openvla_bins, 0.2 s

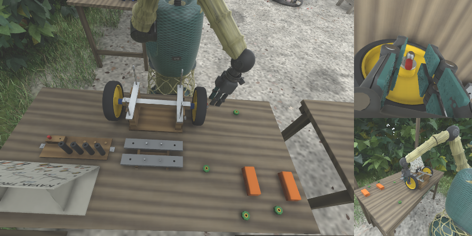R 188 -89 813, -26 55 79, -2 82 -57, 27. Base. Camera 768, 8 -57 -82

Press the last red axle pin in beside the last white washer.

136 114 107 128 128 128 63 128 128 128
